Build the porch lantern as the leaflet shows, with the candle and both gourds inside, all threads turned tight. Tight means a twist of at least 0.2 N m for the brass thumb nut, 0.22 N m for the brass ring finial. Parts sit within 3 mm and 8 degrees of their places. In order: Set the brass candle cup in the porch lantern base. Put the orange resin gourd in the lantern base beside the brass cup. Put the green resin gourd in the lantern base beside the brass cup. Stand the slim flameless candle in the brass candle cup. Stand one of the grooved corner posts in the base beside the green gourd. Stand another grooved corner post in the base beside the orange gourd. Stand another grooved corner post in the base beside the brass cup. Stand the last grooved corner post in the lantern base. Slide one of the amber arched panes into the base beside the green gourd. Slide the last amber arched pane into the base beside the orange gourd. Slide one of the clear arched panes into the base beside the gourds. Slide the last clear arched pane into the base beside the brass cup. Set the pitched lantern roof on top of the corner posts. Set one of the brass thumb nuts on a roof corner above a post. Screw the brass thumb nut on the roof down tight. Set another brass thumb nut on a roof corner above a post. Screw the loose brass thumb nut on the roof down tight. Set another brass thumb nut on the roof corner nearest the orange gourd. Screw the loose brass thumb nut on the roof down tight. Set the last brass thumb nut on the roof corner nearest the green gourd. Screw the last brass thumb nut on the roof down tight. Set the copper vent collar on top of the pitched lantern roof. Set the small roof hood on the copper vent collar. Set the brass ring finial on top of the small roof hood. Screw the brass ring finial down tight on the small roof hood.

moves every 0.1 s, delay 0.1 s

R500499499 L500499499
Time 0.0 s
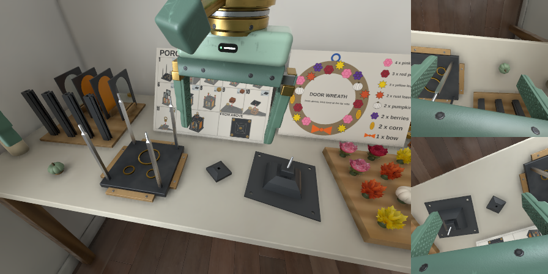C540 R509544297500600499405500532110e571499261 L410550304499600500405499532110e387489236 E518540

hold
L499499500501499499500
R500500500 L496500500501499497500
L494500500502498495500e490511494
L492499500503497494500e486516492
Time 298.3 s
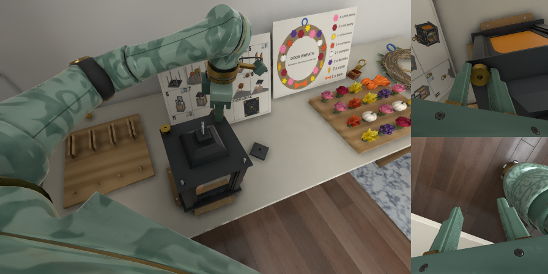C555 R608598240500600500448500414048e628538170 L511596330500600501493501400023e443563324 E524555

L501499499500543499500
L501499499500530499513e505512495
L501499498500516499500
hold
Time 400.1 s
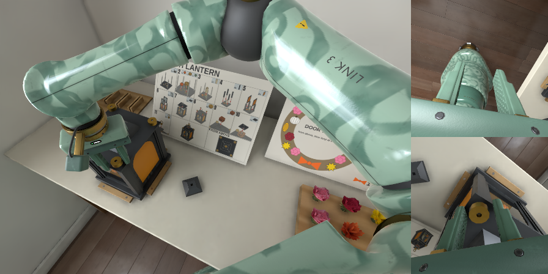C551 R448599301500600500413500450036e518524310 L395600246500600500533500594040e371538178 E480551

R500500500500443500500
R501500500500443500500
R501500499501443500500
R500500500501444500500
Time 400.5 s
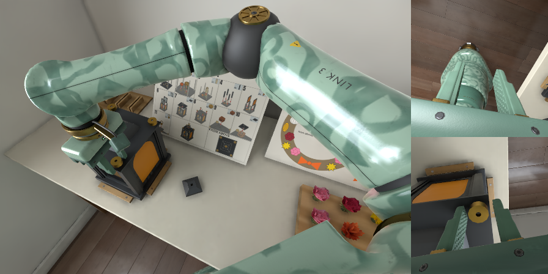C551 R448599301500600499478499402036e519533312 L395600246500600500533500594040e371538178 E480551

R500500500501444499500
R500500500500444499500
R500500499500444500500
R501500499500443500500
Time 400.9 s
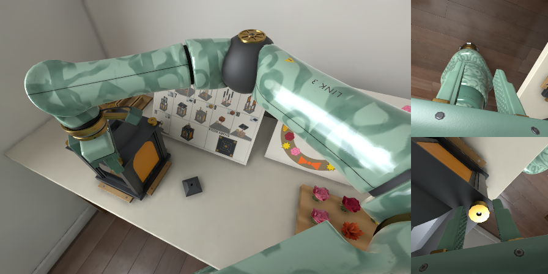C551 R448599301501600500557499418036e519540313 L395600246500600500533500594040e371538178 E480551

R501500500501443500500
R500500500501443500500
R500500499501443500500
R500499499500443500500e500510499
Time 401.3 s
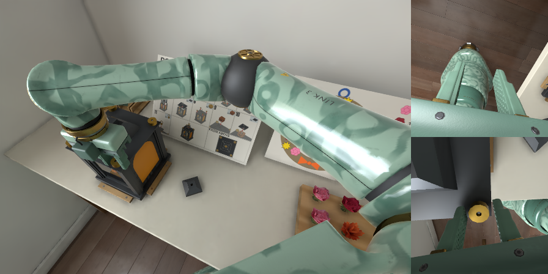C551 R448599301500600500599500485036e520547312 L395600246500600500533500594040e371538178 E480551

R500499500500443500500
R501500500500443500500
R501500499500444500500
R500500499501443500500
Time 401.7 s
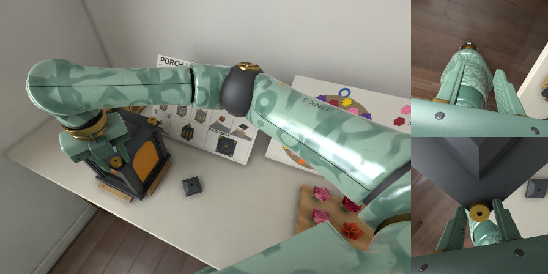C551 R448598301500600500584500555036e519552311 L395599246500600500533500594040e371538178 E480551

R500500500501445500500e497518493
R500500500500456500500
R501500500500469500500
R501500500500483500500
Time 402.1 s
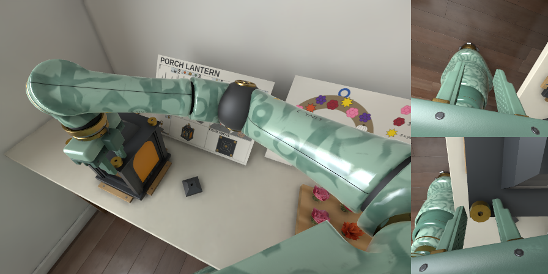C551 R448599301500600500520500598036e519559309 L395600246500600500533500594040e371538178 E480551

hold
hold
hold
R499499499501501500483
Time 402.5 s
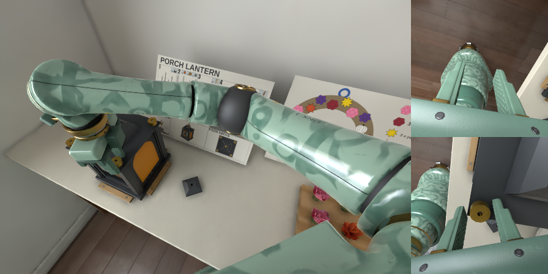C551 R448599301500600500499500600036e518560309 L395600246500600500533500594040e371538178 E480551

R499499499500503500500
R499499500500515500500
R500499499500530500500
R500499499500543500500
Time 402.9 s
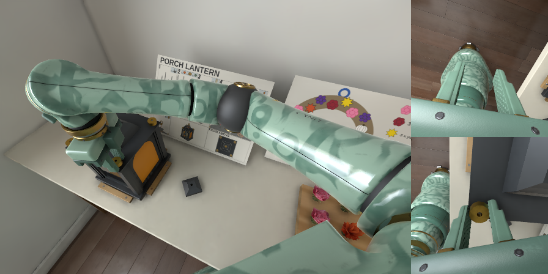C551 R448599301500600500513500599025e518559309 L395600246500600500533500594040e371538178 E480551

R500499499500552500492
R500499499500556501500
R500499498500557501500e502486504
R500499498500557500500
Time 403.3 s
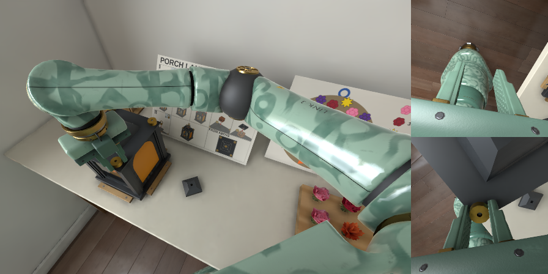C551 R448599301500600501577500564024e519553311 L395600246500600500533500594040e371538178 E480551

R500499498499557500500
R499498499499557500500
R499498499500557501504
R499498499500557501500
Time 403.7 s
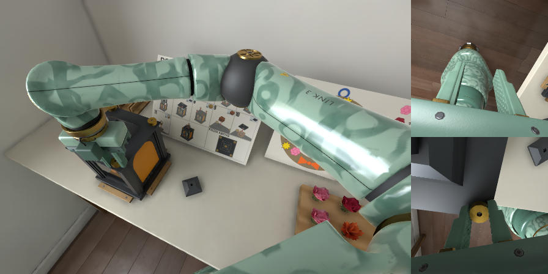C551 R448599301500600500599500487023e519546312 L395600246500600500533500594040e371538178 E480551

R499498499500557501500
R500498499500557501500
R499498499500557501500
R499498498499557501500
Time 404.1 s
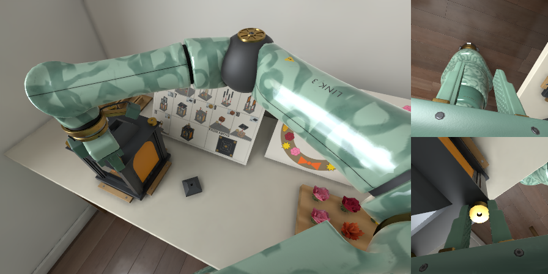C551 R448599301500600500566500424023e519539312 L395600246500600500533500594040e371538178 E480551

R499498498499557501500
R499498498500556500500
R499498498500557500500
R499498498500557501500
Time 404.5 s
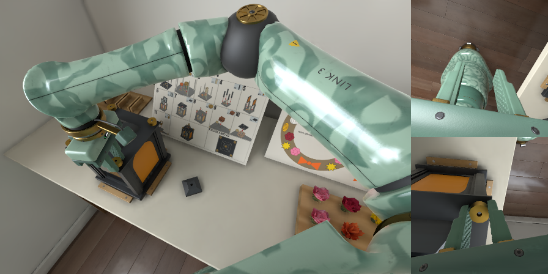C551 R448599301501600500479500402023e518531311 L395600246500600500533500594040e371538178 E480551

R499498498500557501500
R499498498499556501500
R499498498499557501500
R499498498500557501500
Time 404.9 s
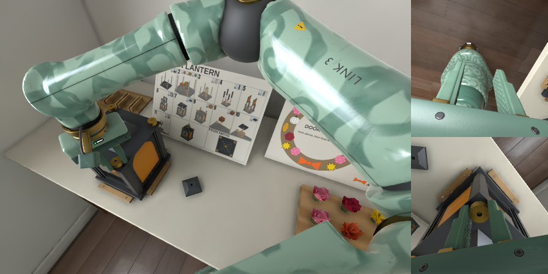C551 R448599301500600500414500449023e517524309 L395600246500600500533500594040e371538178 E480551

R499498498500557501500e496485493
R499498498500557501500
R499498498499556501500
R498498497499556501500
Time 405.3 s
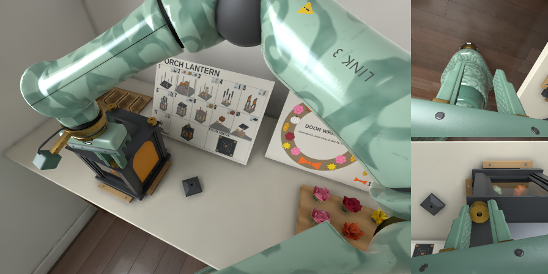C551 R448599301500600500404500529023e515516306 L395599245500600500533500594040e371537178 E480551

R498498497500555501500
R498498498500545501500
R498498497500531501513e492483484
R498498498500516501500
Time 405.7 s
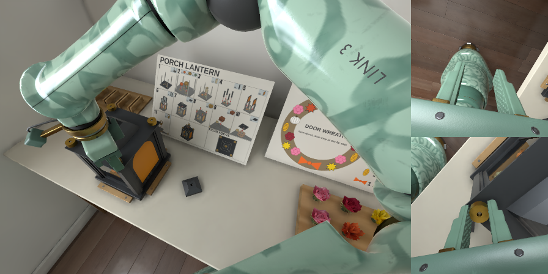C551 R448599301500600500442500581023e512510301 L395599246500600500533500594040e371537178 E480551

hold
hold
R501500500500497500500
R501499499500485500500e504507508
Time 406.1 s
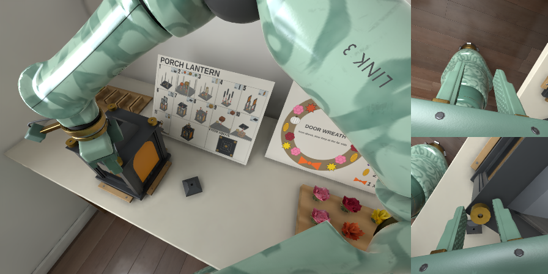C551 R448599301499600500454500589036e511507298 L395600246500600500533500594040e371538178 E480551

R501499499500471500500
R501500500500458500500
R500500501501450500500
R500500500501446500500
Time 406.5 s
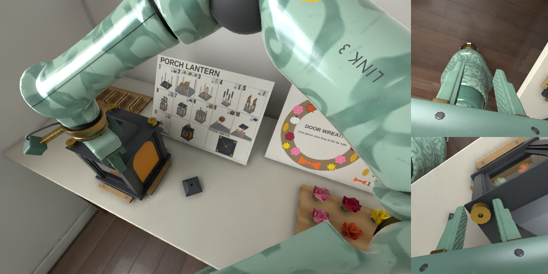C551 R448599300500600499425500566036e513511302 L395600246500600500533500594040e371538178 E480551

R500500500501446499500
R501500500500446499500
R501500500500446500500
R501500500500445500500
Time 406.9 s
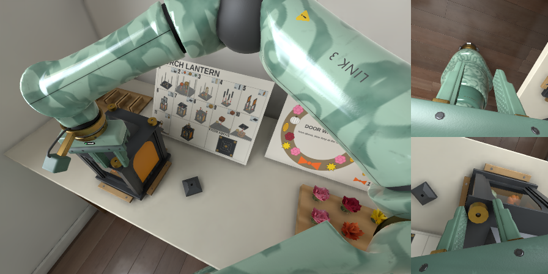C551 R448599301500600500401500484036e516519307 L395600246500600500533500594040e371538178 E480551

R500500499501445500500
R500500499501446500500
R500500499500446499500
R501499500500446499500
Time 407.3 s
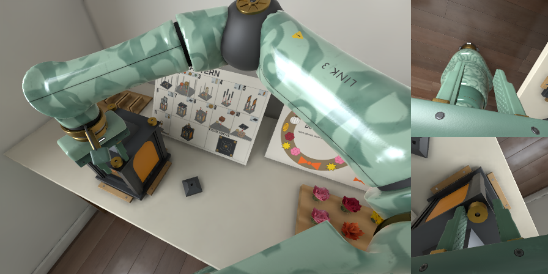C551 R448599300500600500442500419036e518528311 L395600246500600500533500594040e371538178 E480551

R501500500500446500500
R501500500500446500500
R500500500501445500500
R500500500501446500500
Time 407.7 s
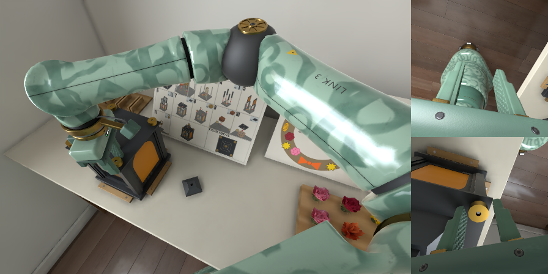C551 R448599301500600499517499401036e519535312 L395600246500600500533500594040e371538178 E480551

R500500499501445500500
R501500499500446500500
R501500500500445500500
R500500500501446500500
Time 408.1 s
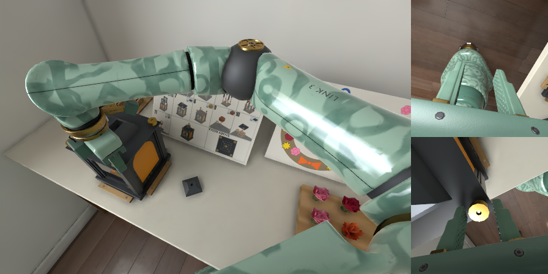C551 R448599301500600500582500443036e520542313 L395600246500600500533500594040e371538178 E480551

R500500500501446500500
R500500499501445499500
R501500500500448499500
R500500500500458500500
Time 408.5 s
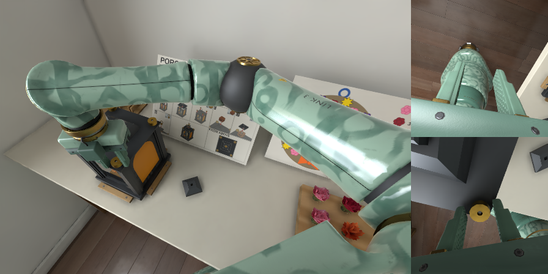C551 R448599301500600500598500519036e519549312 L395600246500600500533500594040e371538178 E480551

R500500500500471500500
R500500499501484500500
hold
R500499499500499501500
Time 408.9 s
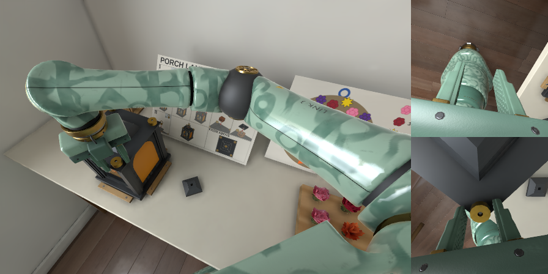C551 R448599301500600501585499553036e519553311 L395600246500600500533500594040e371538178 E480551

hold
hold
R502500500500501500483
R502500500500503500500
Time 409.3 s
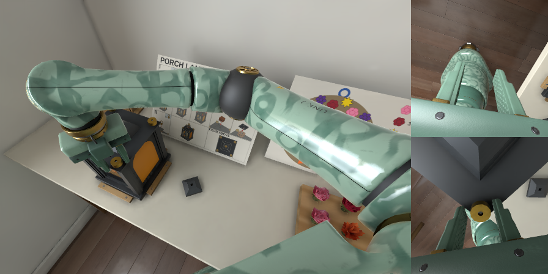C551 R448599301500600500585500553036e519553311 L395600246500600500533500594040e371538178 E480551

R501499500500514500500
R501499500500528500500
R501499500500542500500
R501499500500550500494
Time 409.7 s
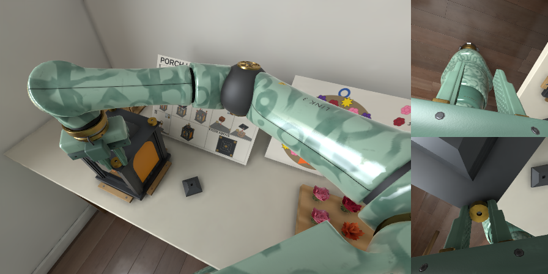C551 R448599301500600500596500527023e520551312 L395600246500600500533500594040e372538178 E480551

R501499500500554500500
R501499500499555500500
R501499500499555500500
R501499500500554500500
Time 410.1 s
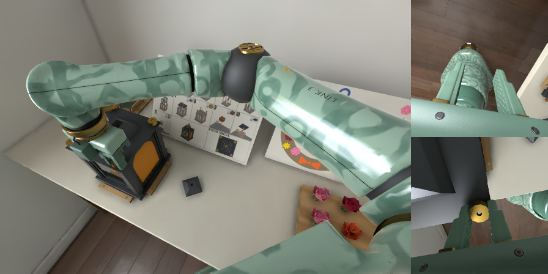C551 R448599301500600500588500452023e520544313 L395600246500600500533500594040e372538178 E480551

R501499500500555500500
R501499500500555500500
R501499499500555500500
R501499499500554500500
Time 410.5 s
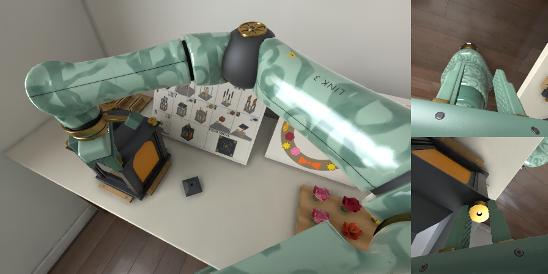C551 R448599301500600500528500404023e519537312 L395600246500600500533500594040e372538178 E480551

R501499499500554500500
R501499499500555500500
R501499499500555501500
R501499498500555501500
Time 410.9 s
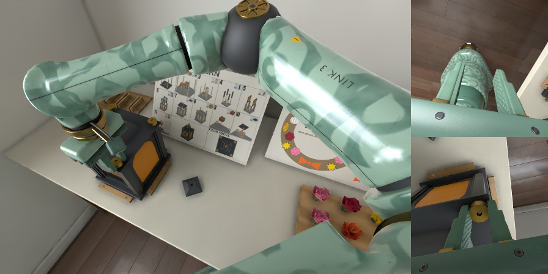C551 R448599301501600500451500413023e518529311 L395600246500600500533500594040e371538178 E480551

R501499498499554500500
R501499498499554500500
R501499498499554501500
R500499498500555501500
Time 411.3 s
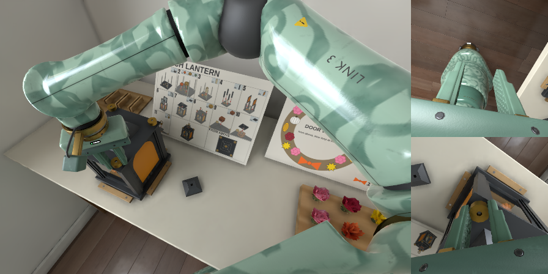C551 R448599301500600500404500473023e517522309 L395600246500600500533500594040e371538178 E480551

R500499498500554500500
R500499498500555500500
R500499498499555501500
R500499498500552501500
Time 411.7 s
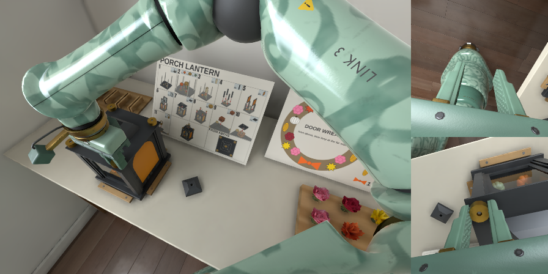C551 R448599301500600500414500551023e514515305 L395600246500600500533500594040e371538178 E480551

R499499498500542501500
R499498498500530500513e492484484
R499498498500516500500
hold
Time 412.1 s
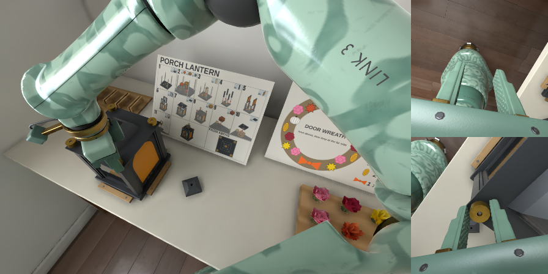C551 R448599301500600500450500587028e512509299 L395600246500600500533500594040e371538178 E480551

hold
R501500500500497500500
R501500500500484500500e505508509
R500500500500470500500
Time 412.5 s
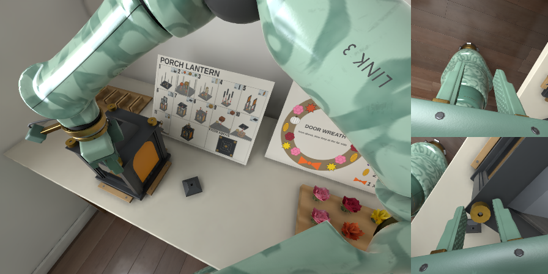C551 R448599301500600500451500587036e511508298 L395600246500600500533500594040e371538178 E480551

R500500500500456500500
R501500500500447500500
R501500500500443500500
R501500500500442500500
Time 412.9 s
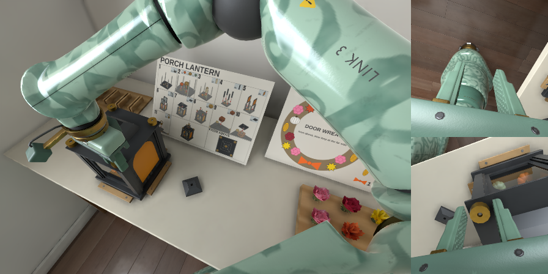C551 R448599301500600500408500538036e514514304 L395600246500600500533500594040e371538178 E480551

R500500500501443500500
R500500500501443500500
R500500499500443500500
R501500500500443499500
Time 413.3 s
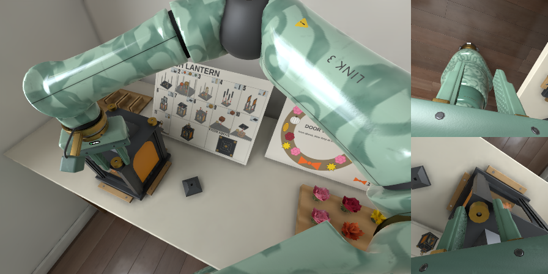C551 R448599301500600500406500467036e517522309 L395600246500600500533500594040e371538178 E480551

R501500500501442500500
R501500500501442500500
R500500499500443500500
R500500499500442499500
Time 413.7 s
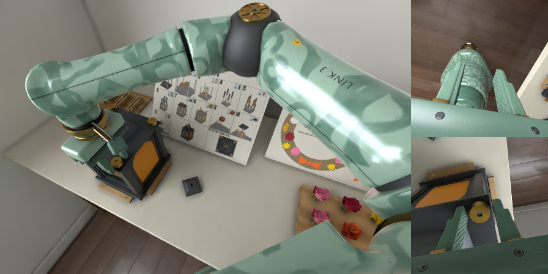C551 R448599301500600500471500404036e519531312 L395600246500600500533500594040e371538178 E480551

R500500500501442499500
R501500500501443500500
R501500499500443500500
R501500499500443500500
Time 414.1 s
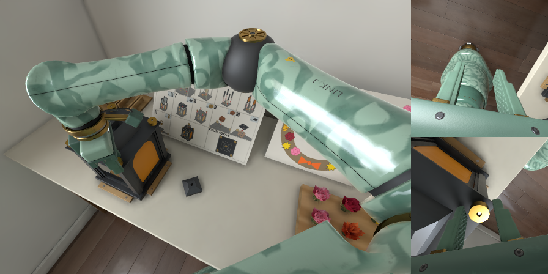C551 R448599301500600500551500414036e520539313 L395600246500600500533500594040e371538178 E480551

R500500500501442500500
R500500500501442500500
R500500500501443500500
R500500500500443500500
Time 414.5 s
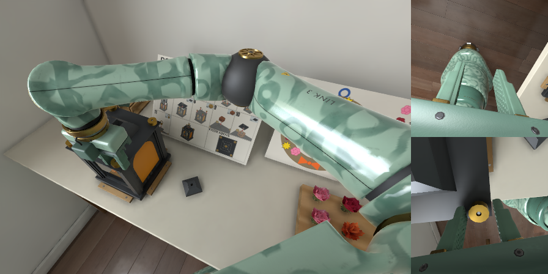C551 R448599301500600500598500481036e520546312 L395600246500600500533500594040e371538178 E480551

R501500499500443499500e499511498
R501500499501445500500
R500499499501456500500
R500500500500469500500
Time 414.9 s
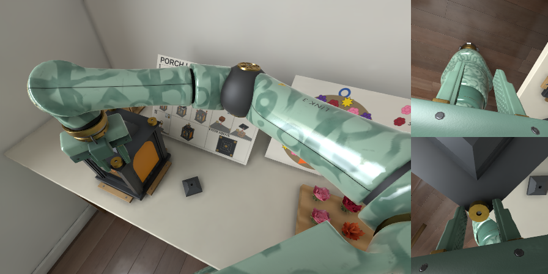C551 R448599301500600500582500557036e520551312 L395599246500600500533500594040e372538178 E480551

R500500500500483500500
hold
hold
hold
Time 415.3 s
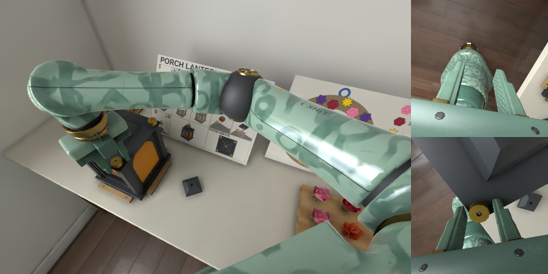C551 R448599301500600500568500573036e519554311 L395599246500600500533500594040e371538178 E480551

R500499499500500500476
hold
hold
hold
R500499499500508500500
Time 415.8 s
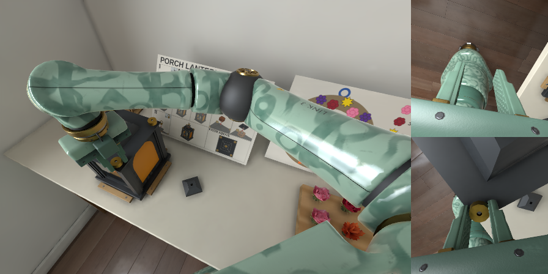C551 R448599301500600500568500573024e519554311 L395599246500600500533500594040e371537178 E480551

R500499499500520500500
R500499499500534500500
R500499499500544500500
R500499499500549500500
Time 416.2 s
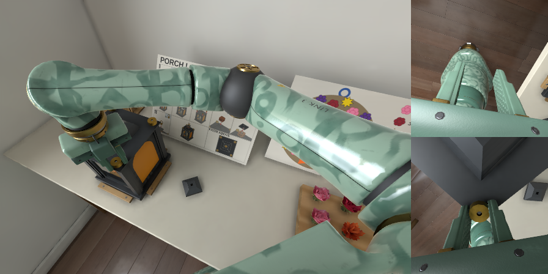C551 R448599301500600500585500552024e519551311 L395599246500600500533500594040e371538178 E480551

R500499500500551501500
R500499500500551501500
R500498500500552500500
R500498499499552500500
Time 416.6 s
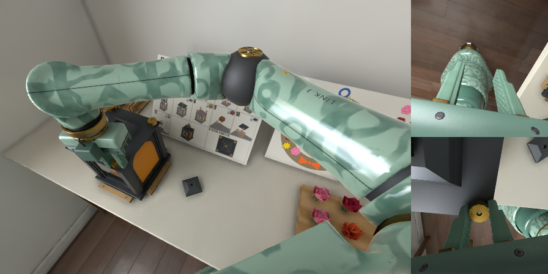C551 R448599301500600500599500483024e520544312 L395599246500600500533500594040e371538178 E480551

R501498499500551501500
R501498499500551500500
R501498499500551500500
R501498499500552500500
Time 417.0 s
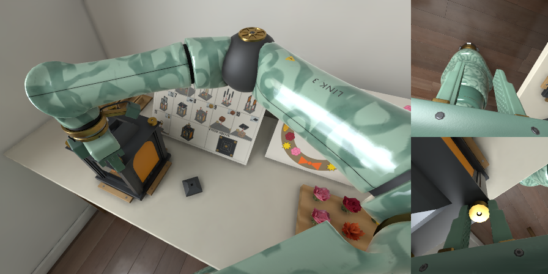C551 R448599301500600500561500420024e519537312 L395599246500600500533500594040e372537178 E480551

R501498499500551500500
R501498499500551501500
R501498498500551501500
R501498498499547500500
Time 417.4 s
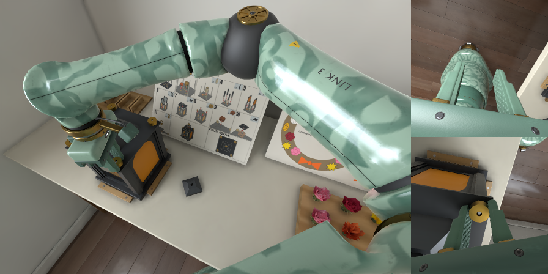C551 R448599301500600500490500401024e519531311 L395599246500600500533500594040e372537178 E480551

R501498498499540500500
R501498498499533500500
R501498498500525500500
R501498498500520500500
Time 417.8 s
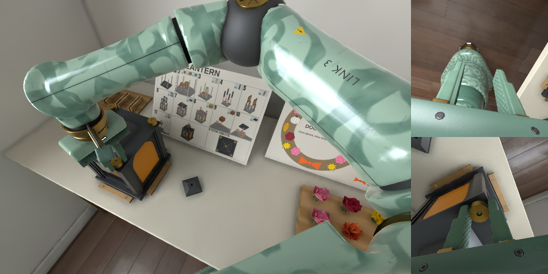C551 R448599301500600500436500424024e518525310 L395599246500600500533500594040e372537178 E480551

R501498498500519500500
R500498498499519500500
R500498497499519500500
R500498497500518500500
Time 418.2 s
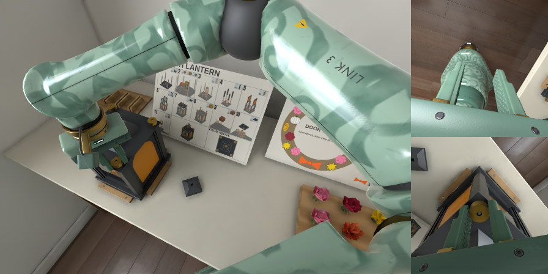C551 R448599301500600500416500446024e517522309 L395599246500600500533500594040e372537178 E480551

R500498497500518501500
R500498497500519501500
R500498498499519500500
R500498498499519500500
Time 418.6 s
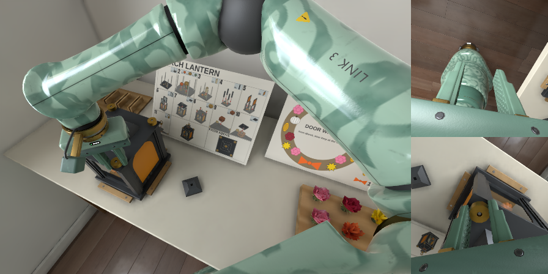C551 R448599301500600500404500471024e516520308 L395599246500600500533500594040e371537178 E480551

R499498499500519500500
R499498499500519501500
R500498499500519501500
R500498499500519500500e501501500
